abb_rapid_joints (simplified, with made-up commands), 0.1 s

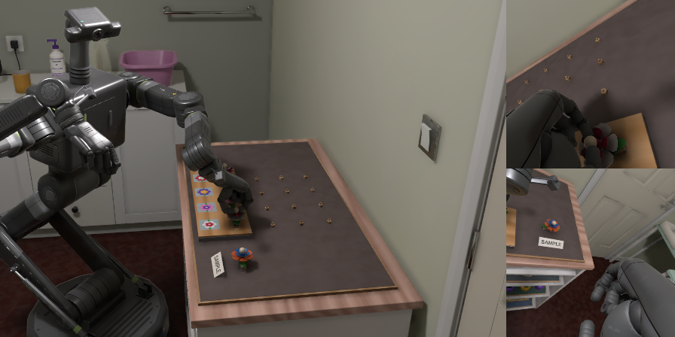R joints 136 81 -91 123 -90 90 -138, 400 -342 261, 0 0 -100, 100 0 0, 14, tips 17 27 106, 18 67 108, 6 43 74, -10 40 66, -21 39 60. L joints 100 -14 -97 44 -118 99 -71, 617 -45 63, 0 0 -100, -59 -81 0, 3, tips 18 -33 106, 18 -58 108, 7 -45 63, -10 -42 56, -22 -42 51. Torso joints 204. Base. Camera 1296 -1310 893, -40 81 -43, 89 45 2
T_ROB_R: MoveAbsJ [135.9,80.7,-90.8,122.9,-89.5,90.1,-137.8], v10, fine, tool0;
T_ROB_R: g_MoveTo 13.8;
T_ROB_R: Set_thumb [16.9,26.6,105.9];
T_ROB_R: Set_index [17.6,67.2,107.7];
T_ROB_R: Set_middle [5.7,43.4,74.3];
T_ROB_R: Set_ring [-9.7,40.5,65.6];
T_ROB_R: Set_little [-21.4,38.7,59.5];
T_ROB_L: MoveAbsJ [99.8,-13.9,-97.3,43.7,-117.6,99.0,-70.5], v10, fine, tool0;
T_ROB_L: g_MoveTo 3.2;
T_ROB_L: Set_thumb [18.0,-33.3,106.2];
T_ROB_L: Set_index [18.3,-58.3,107.8];
T_ROB_L: Set_middle [6.8,-44.7,62.7];
T_ROB_L: Set_ring [-10.0,-42.3,56.0];
T_ROB_L: Set_little [-22.0,-42.0,50.7];
Set_torso [204.4];
Set_base [0.0,0.0,0.0];

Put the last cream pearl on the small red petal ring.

T_ROB_R: g_MoveTo 13.6;
T_ROB_R: Set_middle [5.7,43.5,74.5];
T_ROB_R: Set_ring [-9.8,40.5,65.7];
T_ROB_R: Set_little [-21.2,38.8,60.1];
T_ROB_L: MoveAbsJ [99.9,-14.1,-97.3,43.2,-117.6,98.9,-70.8], v20, fine, tool0;
T_ROB_L: g_MoveTo 0.0;
T_ROB_L: Set_thumb [18.0,-34.3,105.2];
T_ROB_L: Set_index [18.3,-56.3,106.8];
T_ROB_L: Set_middle [6.8,-44.7,62.6];
T_ROB_L: Set_ring [-10.0,-43.3,56.0];
T_ROB_L: Set_little [-21.6,-42.1,50.5];
Set_base [0.1,-0.1,0.0];
